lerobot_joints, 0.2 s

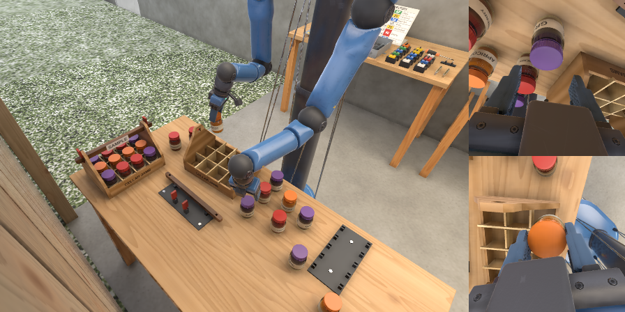R joints -12 -18 133 -15 -112 76, 318 -218 1037, 9 -23 -97, -93 -36 0, 49. L joints -7 21 71 9 -110 27, 488 129 951, -32 -11 -94, 31 -95 0, 68. Torso joints 845. Base. Camera 996 540 1759, -53 -50 -69, -69 72 1
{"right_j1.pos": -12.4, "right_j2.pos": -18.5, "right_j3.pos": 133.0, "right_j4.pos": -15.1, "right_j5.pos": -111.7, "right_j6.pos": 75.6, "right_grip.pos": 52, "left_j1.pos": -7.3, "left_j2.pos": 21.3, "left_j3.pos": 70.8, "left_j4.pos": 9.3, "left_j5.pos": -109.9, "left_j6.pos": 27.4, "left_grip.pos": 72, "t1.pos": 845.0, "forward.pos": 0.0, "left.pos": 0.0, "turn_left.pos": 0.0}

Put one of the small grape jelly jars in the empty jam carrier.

{"right_j1.pos": -16.1, "right_j2.pos": -13.8, "right_j3.pos": 126.5, "right_j4.pos": -17.2, "right_j5.pos": -110.1, "right_j6.pos": 79.0, "right_grip.pos": 41, "left_j1.pos": -6.9, "left_j2.pos": 21.5, "left_j3.pos": 70.3, "left_j4.pos": 8.9, "left_j5.pos": -110.0, "left_j6.pos": 27.5, "left_grip.pos": 72, "t1.pos": 845.1, "forward.pos": 0.0, "left.pos": 0.1, "turn_left.pos": 0.0}
